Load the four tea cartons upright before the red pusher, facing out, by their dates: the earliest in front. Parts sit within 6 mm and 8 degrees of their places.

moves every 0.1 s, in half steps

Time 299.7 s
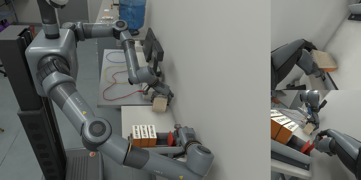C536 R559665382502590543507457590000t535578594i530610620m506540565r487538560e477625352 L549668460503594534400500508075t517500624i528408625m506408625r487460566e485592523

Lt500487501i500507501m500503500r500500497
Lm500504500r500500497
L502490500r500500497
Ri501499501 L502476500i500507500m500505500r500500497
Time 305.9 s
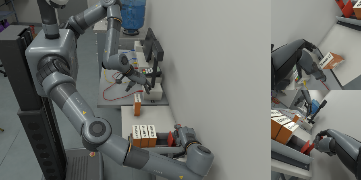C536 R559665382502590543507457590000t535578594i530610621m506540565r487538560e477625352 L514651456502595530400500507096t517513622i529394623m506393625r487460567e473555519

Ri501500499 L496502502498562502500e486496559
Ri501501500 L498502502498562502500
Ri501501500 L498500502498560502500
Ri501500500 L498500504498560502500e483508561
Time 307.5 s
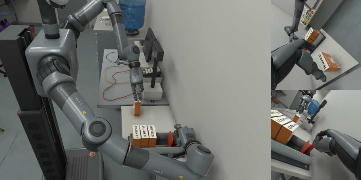C536 R559665382502590543507457590000t535578594i530610621m506540565r487538560e477625352 L513655456526597502492500600096t517513622i529394623m506393625r487460567e464552538

Ri501500500
Ri501500500 L500500500
Ri501500500
Ri501500500
Ri501500500
Ri501500500
Ri501500500
Ri501500500
Ri501500500
Ri501500500
Ri501500500
Ri501500500
Ri501500500
Ri501500500
Ri501500500
Ri501500500 Lt500497501i500501500
Ri501500500 L502504500t500495502m500501500
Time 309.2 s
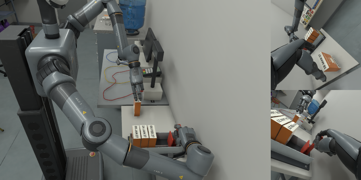C536 R559665382502590543507457590000t535578594i530610621m506540565r487538560e477625352 L513655456526597502492500600096t517512622i529395624m506393625r487460567e464552538

Ri501500500 L502512498t500497501i500503501m500504500
Ri501500500 L502524498498500500500
Ri501500500 L502536498
Ri501499500 L502544498
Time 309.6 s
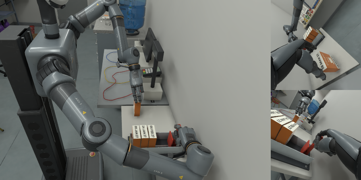C536 R559665382502590543507457590000t535578594i530610621m506540565r487538560e477625352 L513659456526597502492500600095t517509623i529397625m506397625r487460567e467558540

Ri501499500 L500546500
Ri501500500 L500538500500500498500
Ri501500500 L502524500
Ri501500500 L500514500
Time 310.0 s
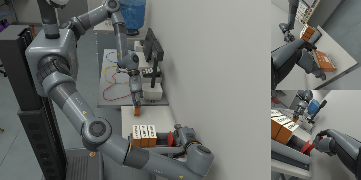C536 R559665382502590543507457590000t535578594i530610621m506540565r487538560e477625352 L514667456526596502492500600095t517509623i529397625m506397625r487460567e471567544

Ri501500500
Ri501500500
Ri501500500
Ri501500500 Lt500499500
Ri501500500 Lt500494501i499505500m500504500
Ri501500500 Lt500493500
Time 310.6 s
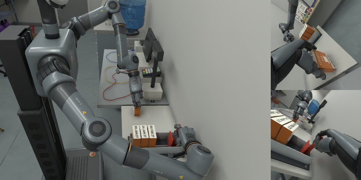C536 R559665382502590543507457590000t535578594i530610621m506540565r487538560e477625352 L513668455527596502492500600094t517508623i529398625m506397625r487460567e471569544

Ri501500500 Li500504500m500504500
Ri501500500 Lt500496500i500504500m500504500
Ri501500500 Lt500495500i500505500m500504500
Ri501500500 Lt500494500m500504500
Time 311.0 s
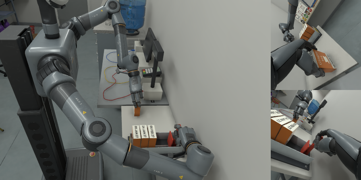C536 R559665382502590543507457590000t535578594i530610621m506540565r487538560e477625352 L513668455526596502492500600078t517500624i528406625m506403625r487460567e471569544

Ri501500500 Lt499495500i500504500m500504500
Ri501500500 Lt499500500i500499500m500505500
Ri501500500 Lt500501500m500500499
Ri501500500 Lt501494501i500502501m500501500
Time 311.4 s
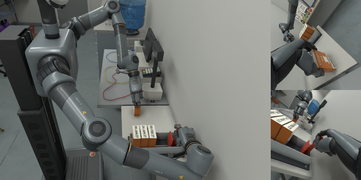C536 R559665382502590543507457590000t535578594i530610620m506540565r487538560e477625352 L513668455526596502492500600076t517499623i528406625m506407625r487460567e471569544

Ri501500500 Lt501489501i500505501m500502500r500500497
Ri501500500 Lt500487500i500507500m500505500
Ri501500500 Lr500500497
Ri501500500 L502500500r500500497e499508508
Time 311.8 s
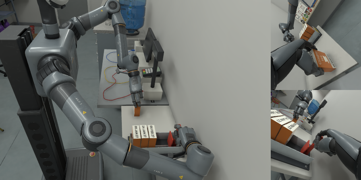C536 R559665382502590543507457590000t535578594i530610620m506540565r487538560e477625352 L513668455526596502492500600072t517496624i528407625m506406624r487460564e471569544

Ri501500500 Lt501490500m500505500r500500497e499518516
Ri501500500 Lr500500497e498526522
Ri501500500 Le498532524
Ri501500500 Lr500499497e498540526
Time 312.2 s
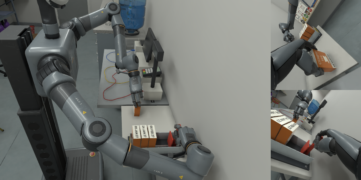C536 R559665382502590543507457590000t535578594i530610620m506540565r487538560e477625352 L514668455526596502492500600072t517496624i528407624m506406624r487460560e471574548

Ri501500500 Le496546530
Ri501500500 Le493554534
Ri501500500 Lr500499498e494558528
Ri501500500 Le492566527
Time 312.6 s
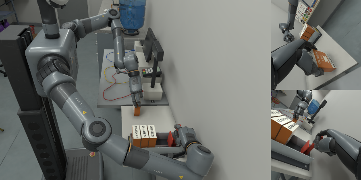C536 R559665382502590543507457590000t535578594i530610620m506540565r487538560e477625352 L514668455526596502492500600072t517496624i528407624m506406624r487459558e470585554

Ri501500500 L500498500e490566525
Ri501500500 L500486500e491536517
Ri501500500 L502468500
Ri501500500 L502438498
